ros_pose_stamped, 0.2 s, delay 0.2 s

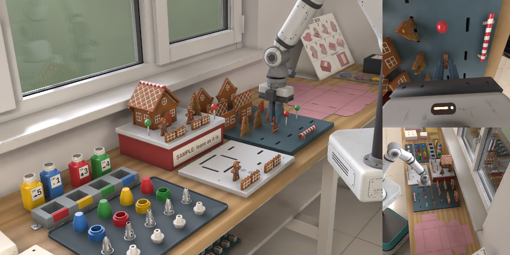R 348 331 66, 0 0 -100, -70 -72 0, 12. Base. Camera -1150 702 639, 93 -5 -36, -7 -100 -4
pose: {position: {x: 0.3479, y: 0.3306, z: 0.0657}, orientation: {x: -0.926, y: 0.377, z: 0.000, w: 0.001}}
gripper: {position: 0.0121}
base: {forward: 0.0000, left: 0.0000, turn_left: 0.000}

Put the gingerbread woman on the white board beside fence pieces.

pose: {position: {x: 0.3482, y: 0.3310, z: 0.0745}, orientation: {x: -0.926, y: 0.377, z: 0.000, w: 0.001}}
gripper: {position: 0.0066}
base: {forward: -0.0002, left: 0.0000, turn_left: 0.000}
